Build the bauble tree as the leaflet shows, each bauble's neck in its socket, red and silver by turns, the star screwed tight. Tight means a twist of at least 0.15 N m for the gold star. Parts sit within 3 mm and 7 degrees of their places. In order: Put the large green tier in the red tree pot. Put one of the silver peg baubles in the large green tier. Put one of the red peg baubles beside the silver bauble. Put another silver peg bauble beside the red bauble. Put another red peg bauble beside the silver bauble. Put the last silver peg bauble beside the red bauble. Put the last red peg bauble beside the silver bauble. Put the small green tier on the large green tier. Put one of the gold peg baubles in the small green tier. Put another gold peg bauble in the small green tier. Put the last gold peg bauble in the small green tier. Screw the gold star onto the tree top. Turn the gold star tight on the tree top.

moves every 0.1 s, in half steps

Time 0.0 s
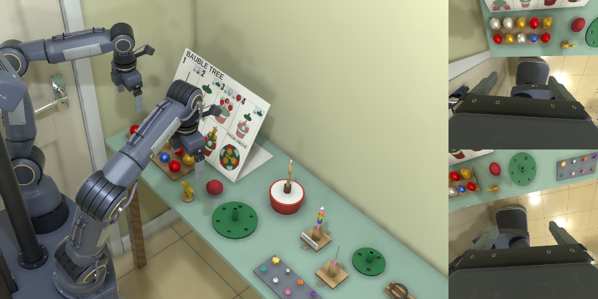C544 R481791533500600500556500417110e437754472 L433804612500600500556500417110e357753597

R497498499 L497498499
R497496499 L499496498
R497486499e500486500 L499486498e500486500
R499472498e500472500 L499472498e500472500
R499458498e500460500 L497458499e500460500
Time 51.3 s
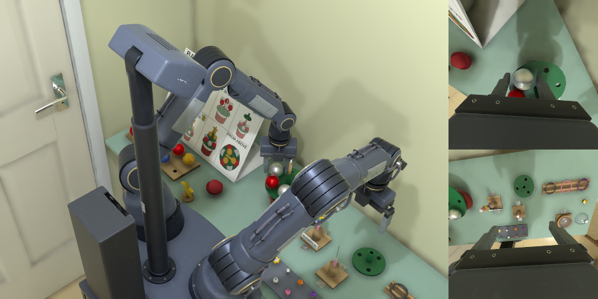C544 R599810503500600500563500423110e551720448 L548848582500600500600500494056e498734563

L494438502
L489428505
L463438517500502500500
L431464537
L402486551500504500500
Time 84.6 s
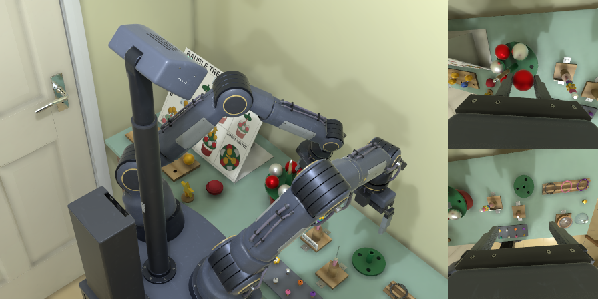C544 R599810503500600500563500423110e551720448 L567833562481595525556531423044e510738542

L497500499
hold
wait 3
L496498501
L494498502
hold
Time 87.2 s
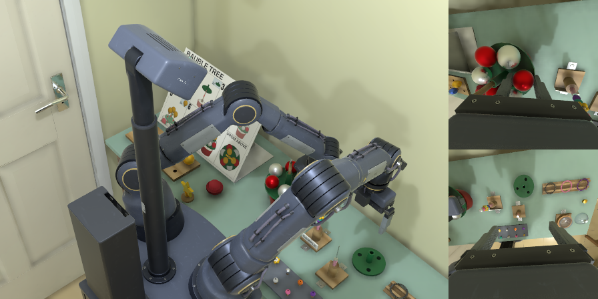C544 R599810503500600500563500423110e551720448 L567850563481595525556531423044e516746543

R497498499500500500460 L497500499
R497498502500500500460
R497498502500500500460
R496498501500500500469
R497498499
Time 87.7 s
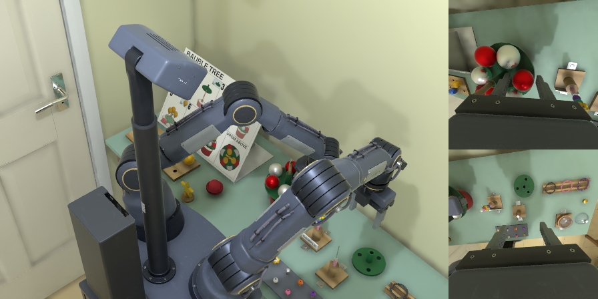C544 R599810503500600500563501423064e551720448 L567850563481595525556531423056e516746542

hold
hold
hold
R497500499
R503518505 L501480497
R515542512 L505458489
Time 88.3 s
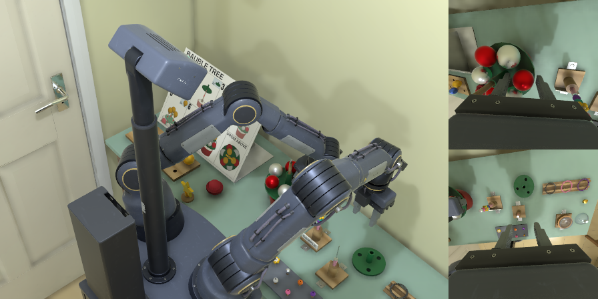C544 R599811503500600500563501423045e552720449 L567849563481595525556531423056e516745542

R528568520 L506438484499500498500
R537586523 L501426483
R539594527 L467434486498498497500
R541600528 L425450488495498496500
R538596528501498497500 L397468504492498496500
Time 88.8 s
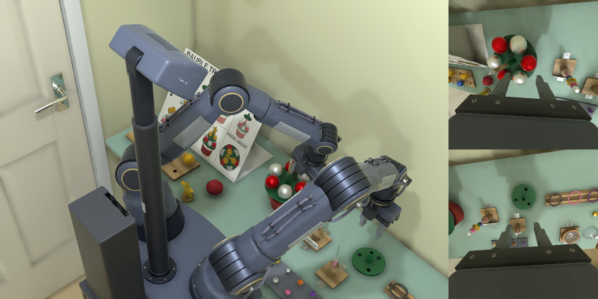C544 R609833509499600500563501423045e567730461 L561833559483596523557529423056e505733542

R537592526 L392474519492498496500
R531580520 L395478537494496494500
R521566513 L397478547495496496500
R509540506 L401478554495498496500
R501516502 L404478555493498497500
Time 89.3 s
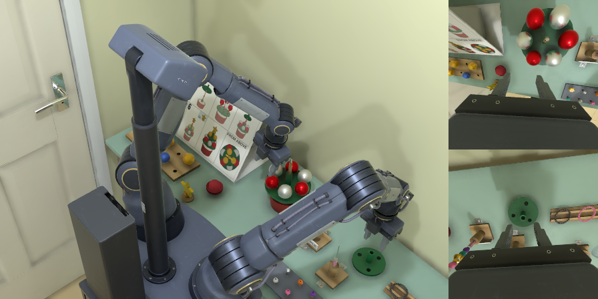C544 R616853514500600500564500423045e577742469 L535828568487598517560521423056e482720550

R498502501 L404478557495498496500
L403478560495498496500
L403478560495498496500
L403478560493498497500
L406478558495498496500
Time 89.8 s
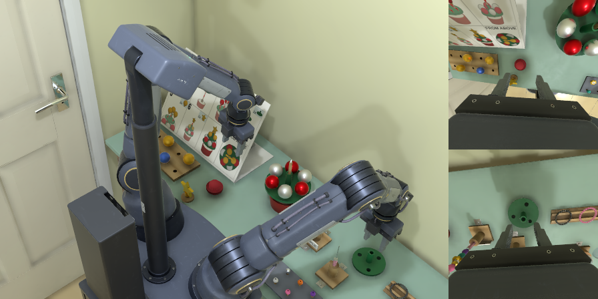C544 R616853514500600500564500423045e577742470 L510822583491599512562515423056e457715557

R499500498 L405478559495498496500
L404478557495498496500
L408478557495498496500
L406478558495498496500
L406478558496498498500
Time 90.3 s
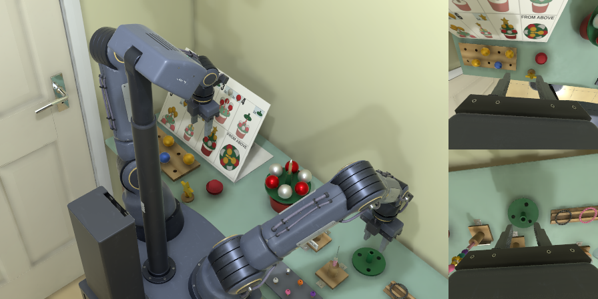C544 R616853514500600500564500423045e578742470 L486817598496600506564508423056e435715556

L405478556496498498500
L405478559495498496500
L406478558495498496500
L415480552495498496500
L426482545496498498500
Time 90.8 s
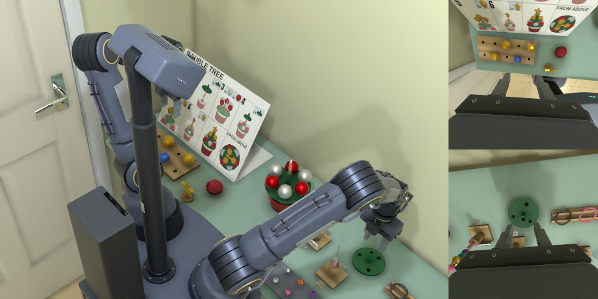C544 R616853514500600500564500423045e578742470 L462811613499600502565502424056e427716553

L440486536497498499500
L464492522
L482494509500500500500
hold
hold
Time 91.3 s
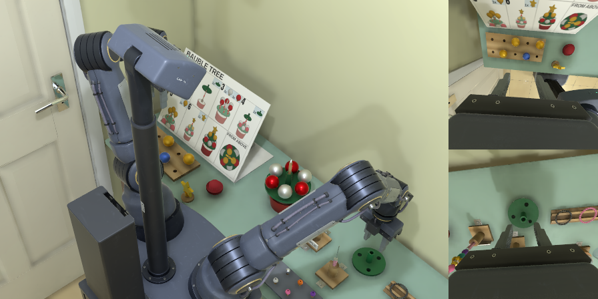C544 R616853514500600500564500423045e578742470 L454809618500600500566500425056e428715553

L499500498
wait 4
L501498497
L502498496
hold
hold
hold
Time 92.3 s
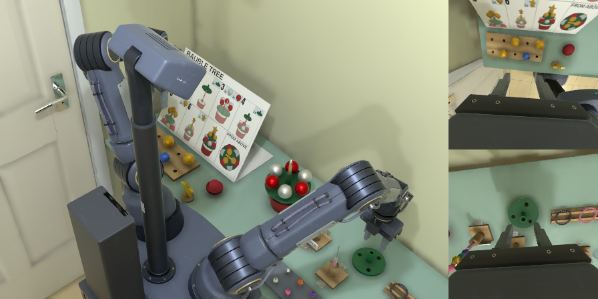C544 R616853514500600500564500423045e578742470 L454809618500600500566500425056e428715553

R499518498500500500491
R499538498
R501552497e523532509 L499500498
R499550498
R499546498
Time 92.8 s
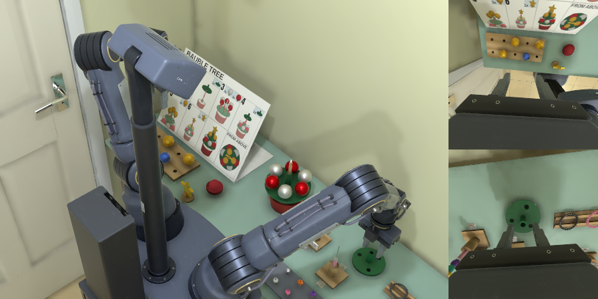C544 R616863514500600500564500423036e581748472 L454809618500600500566500425056e428715553

R499538498
R499524498
hold
R499500498
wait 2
R499500498500500500464
hold
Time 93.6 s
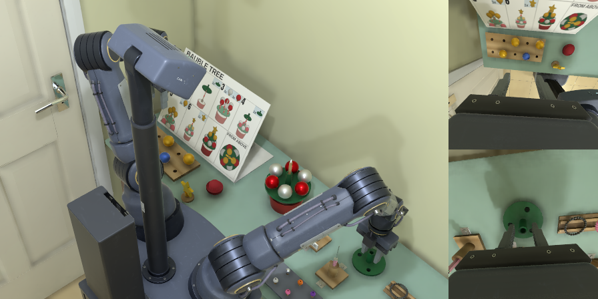C544 R616868514500600500564500423036e583751473 L454809618500600500566500425056e428715553

hold
R500498500
hold
hold
hold
hold
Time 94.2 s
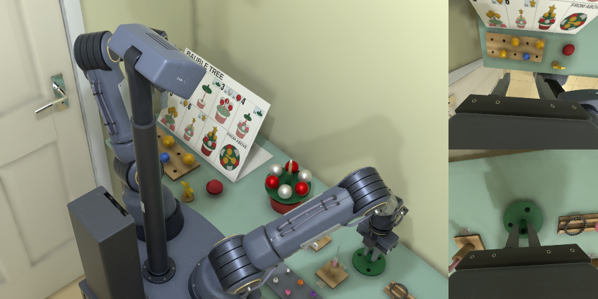C544 R616868514500600500564500423017e583751474 L454809618500600500566500425056e428715553

R499484498
R499458498
R496432501500498500500
R490418507500492500500
R483408514500484500500
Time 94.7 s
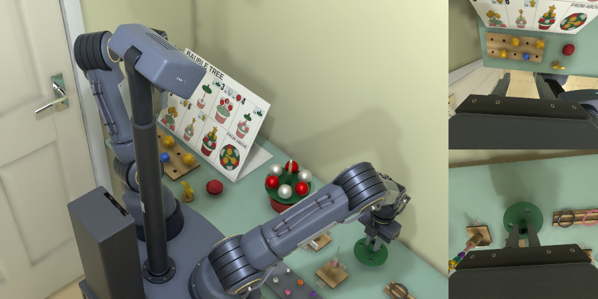C544 R615854515500600500567500425017e579744470 L454809618500600500566500425056e428715553

R475400524500476500500
R468396531500470500500
R461396536498468501500
R454406543498466501500
R445416554500466500500
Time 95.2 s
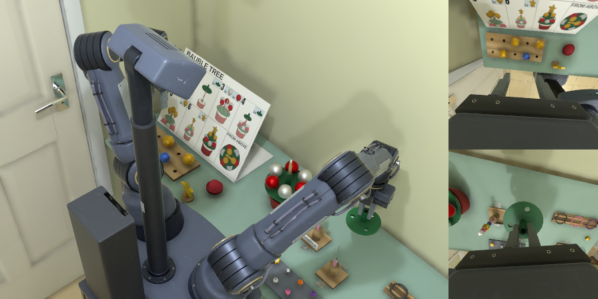C544 R605829524500600500585500447017e569733467 L454809618500600500566500425056e428715553

R436430562501466502500
R429444567501468502500
R424458573500470500500
R423472576500472500500
R420478578500474500500e491508544
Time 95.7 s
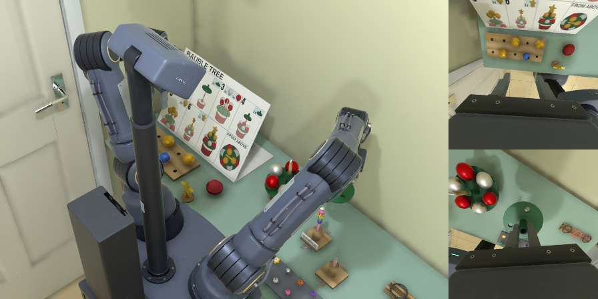C544 R587817543500600500596500472017e563729473 L454810618500600500566500425056e428715553

R420480578500474500500
R417480577500472500500
R421480577501474502500
R423480576501474502500
R424482573502474499500
